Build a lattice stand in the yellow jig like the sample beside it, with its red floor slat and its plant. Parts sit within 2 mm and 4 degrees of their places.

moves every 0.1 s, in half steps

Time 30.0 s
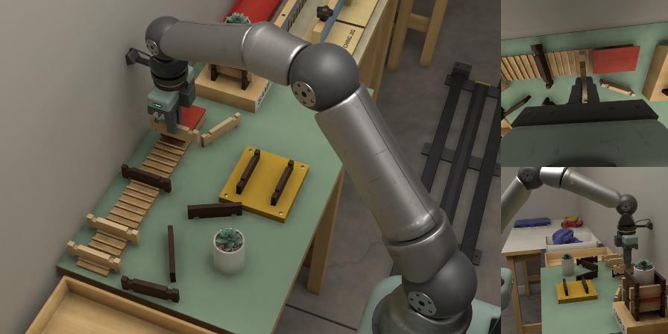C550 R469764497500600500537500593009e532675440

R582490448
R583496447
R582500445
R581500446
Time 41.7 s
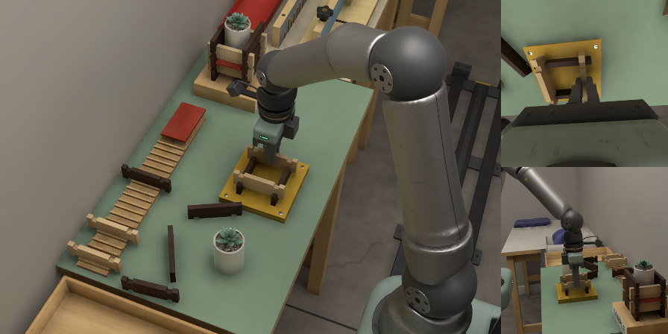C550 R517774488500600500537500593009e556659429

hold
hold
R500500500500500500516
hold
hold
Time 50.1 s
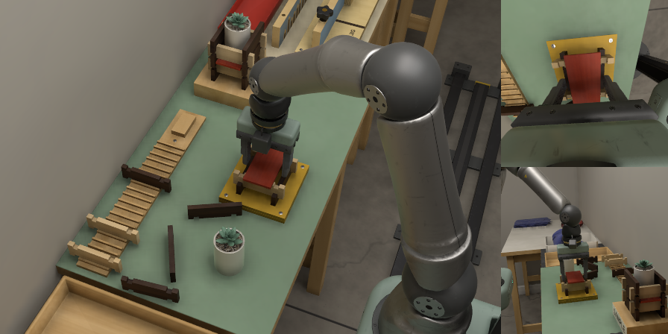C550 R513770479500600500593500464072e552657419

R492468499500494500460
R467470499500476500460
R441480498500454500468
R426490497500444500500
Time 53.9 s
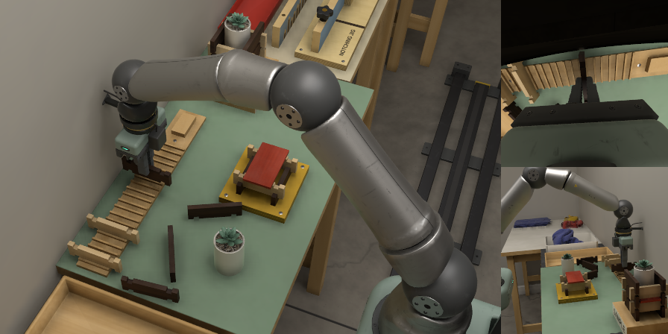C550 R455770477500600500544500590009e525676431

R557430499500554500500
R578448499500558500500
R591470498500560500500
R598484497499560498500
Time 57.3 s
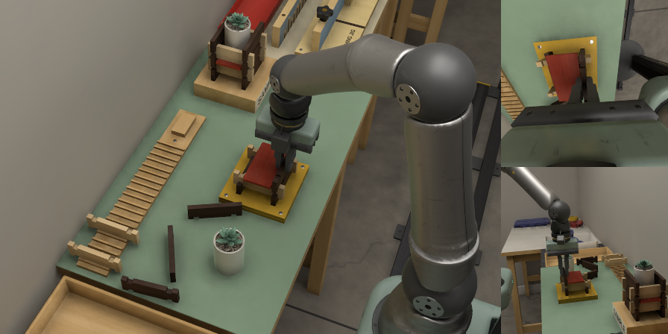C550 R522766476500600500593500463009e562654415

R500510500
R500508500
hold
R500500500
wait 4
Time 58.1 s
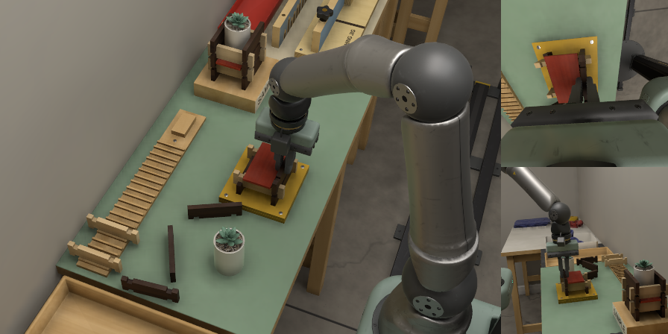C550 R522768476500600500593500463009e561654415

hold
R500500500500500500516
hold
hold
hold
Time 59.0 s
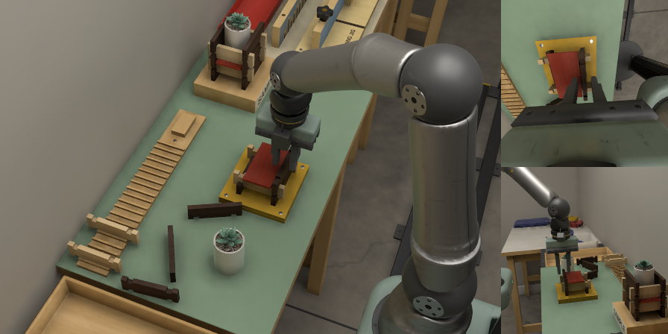C550 R522763475500600500594500466025e564653413

R456460458500452500500
R439478439500446500500
R427496428500446500500
R423500423500446500500
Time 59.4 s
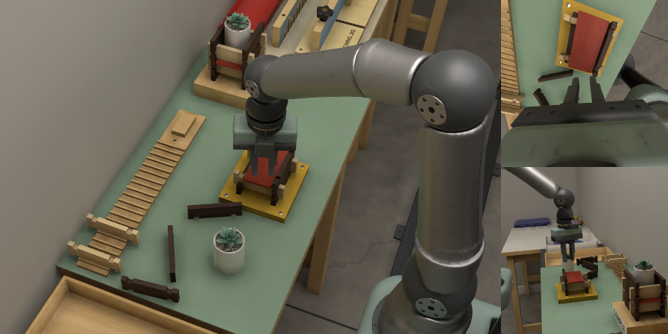C550 R509757463500600500600500505021e566652410

R425500422500444500500
R426500424500444500500
R425502425498446501500
R425500425498446501500
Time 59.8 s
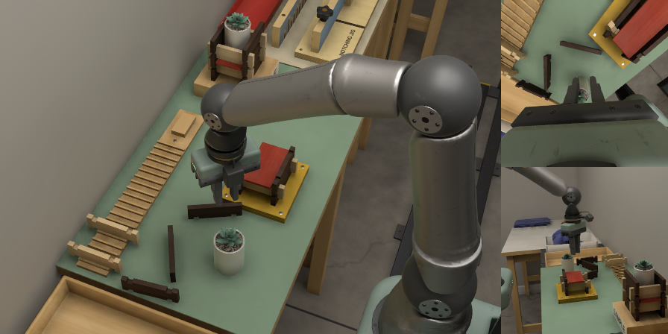C550 R492757446500600500589500546021e561653408

R426502424500444500500
R425506422500444500500
R425516425500446500500
R429528429498446501500
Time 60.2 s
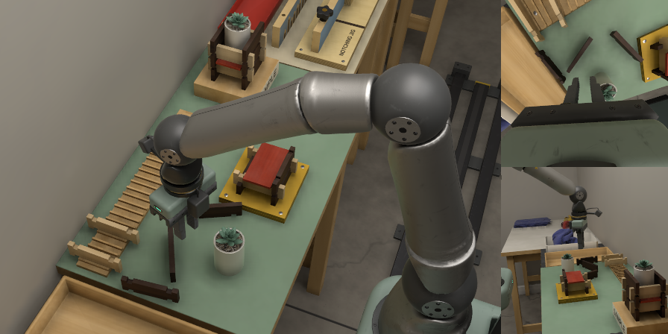C550 R476759429500600501562499579021e551656406

R434540436498448501500
R446546446500454500500
R458542457500462500500
R472532471498476501500
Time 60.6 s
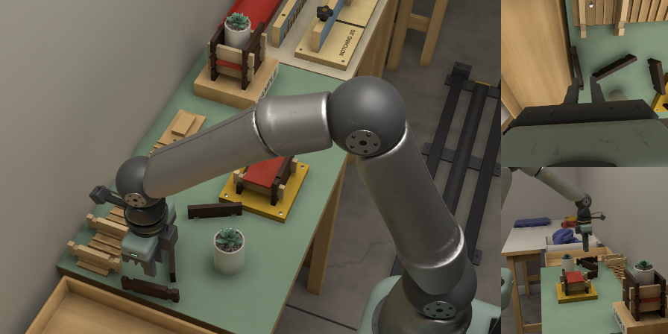C550 R464767417500600500533499594021e539661406

R484522485498488501500
R493514492500494500500
R499508498
R501504502
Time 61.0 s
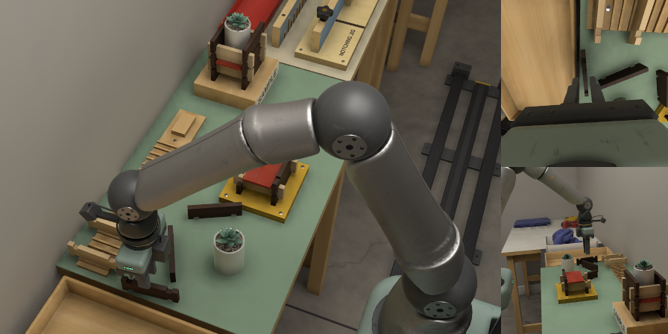C550 R461772414500600500524500597021e536662406

hold
hold
hold
hold
R501510502500500500505
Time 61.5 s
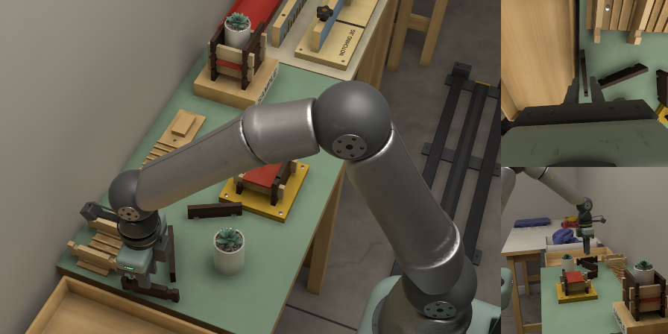C550 R461772414500600500525500597021e536662406

R503522500
R501530502500502500500
R500530500
R500524500
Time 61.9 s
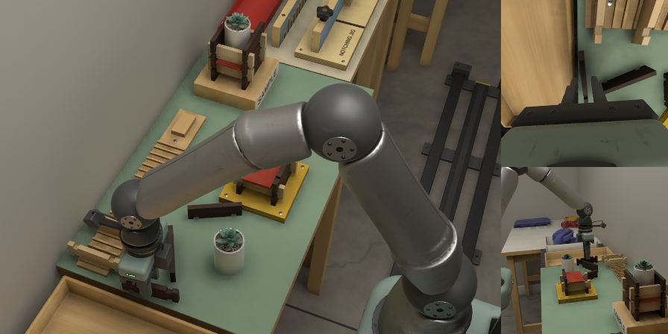C550 R462779414500600500525500597026e533664406

R502516499500500500475
hold
R500502500
hold
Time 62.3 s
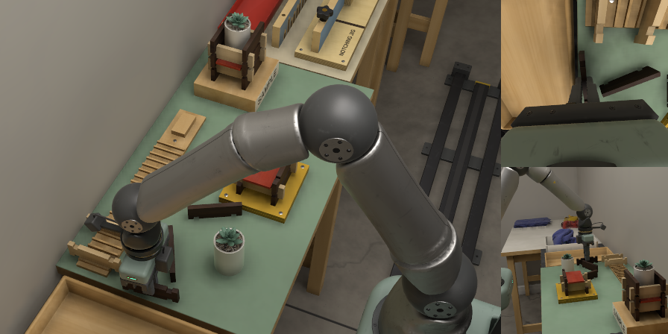C550 R462780414500600500525500597009e532665406

R498496501
R500482503500504500500
R504462505501510502500
R514438519500526500500
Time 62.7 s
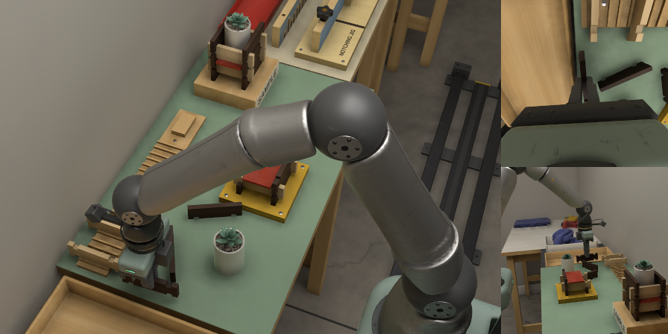C550 R463774415500600500531500595009e534663406

R524424537500542500500
R532422552500552500500
R538426560500554500500
R544436570500554500500
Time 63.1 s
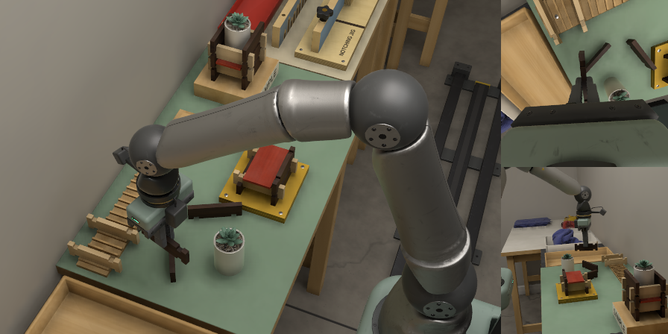C550 R470757427500600500565500576009e546657406

R550448576500554500500
R552464582499554498500
R553478586499554498500
R554490588500554500500
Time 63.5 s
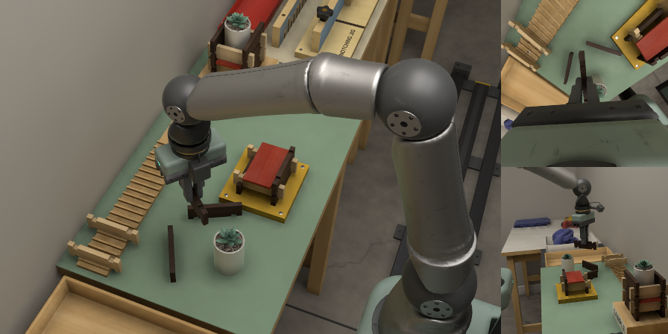C550 R482750446500600499591500542009e555655408

R556496589502554499500
R556500589502554499500
R556506589500552500500
R554516588500552500500
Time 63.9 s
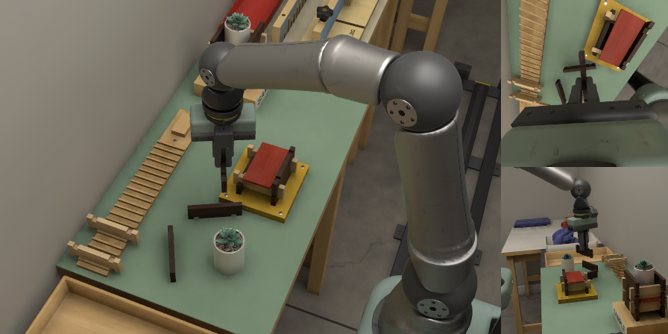C550 R494751466500600499600500502009e557654412

R552526585502552499500
R546536571502548499500
R536540557501540502500
R525536539501528502500
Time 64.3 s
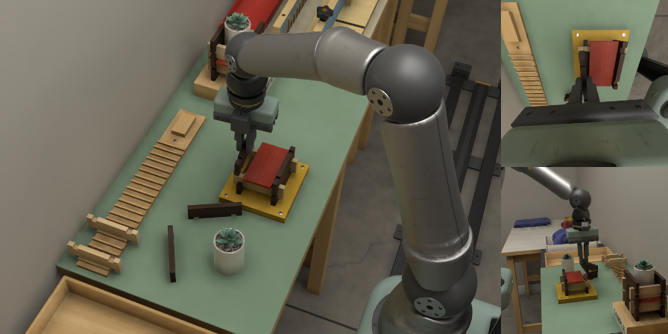C550 R503759480500600500595500469009e553656417

R515526524500518500500
R506516510
R501510504502502499500
R500508500
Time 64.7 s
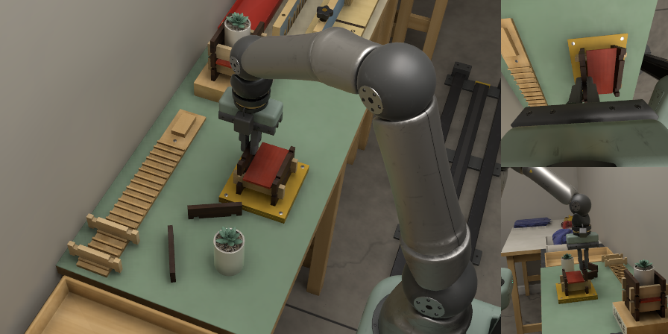C550 R505762482500600500593500463009e551658419

R499506498
R499504498
R500504500
hold
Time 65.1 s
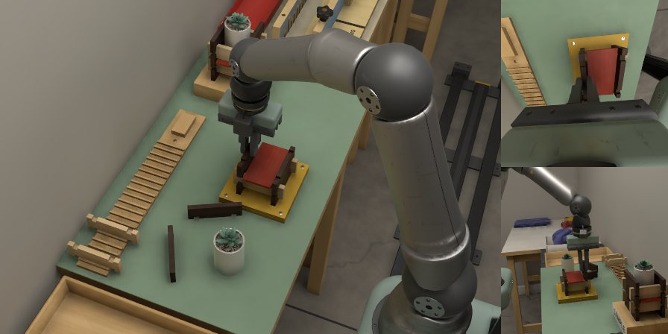C550 R505763482500600500593500463009e550658419

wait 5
R499502498
R499506498
R500510500
R500510500
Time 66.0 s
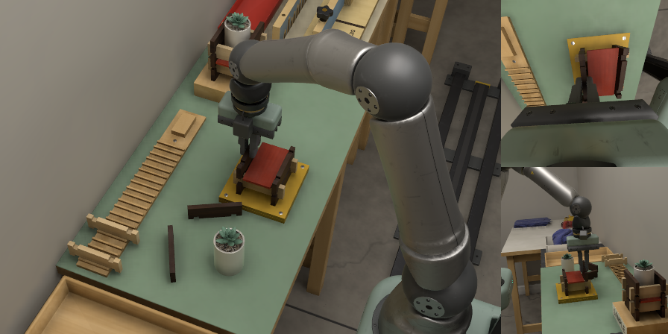C550 R505764482500600500593500464009e550658420

R500508500
R500508500
R500510500
R500510500
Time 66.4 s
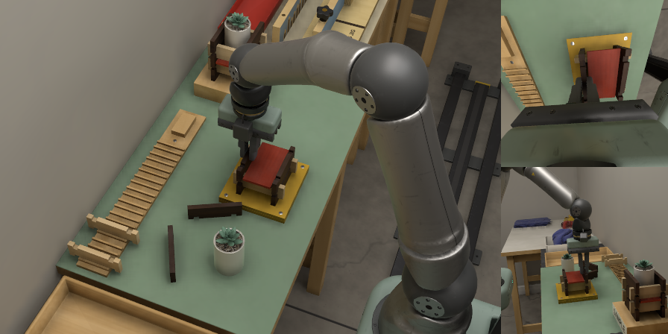C550 R505766482500600500593500464009e549659420

R500508500
R500506500
hold
hold
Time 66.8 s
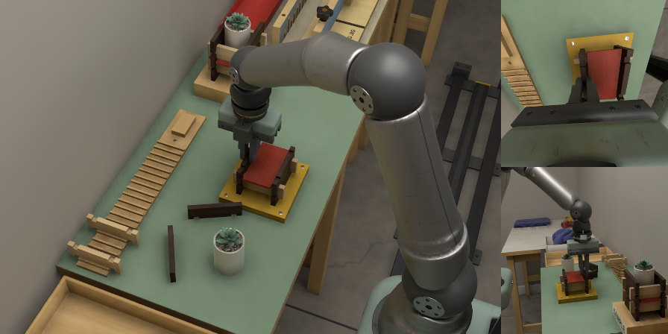C550 R505768482500600500593500464009e548659421

R500502500500500500516
hold
hold
hold
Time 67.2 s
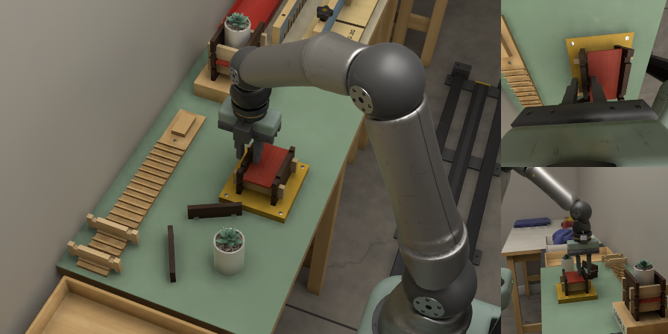C550 R505768482500600500593500464025e548659421

R500490500
R499474498500498500500
R480466489500486500500
R451472471500464500500
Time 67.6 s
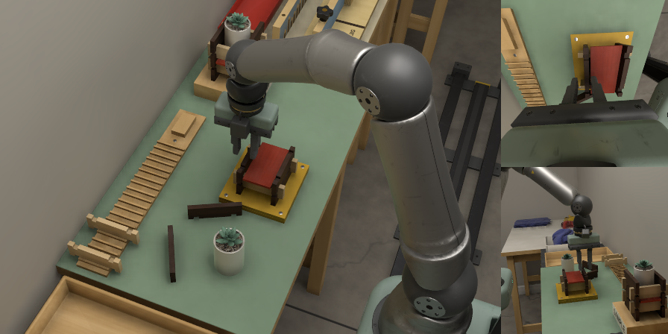C550 R501762480500600500596500471025e550658419

R428482459500448500500
R419492451500442500500
R413500451500442500500
R413502451500442500500
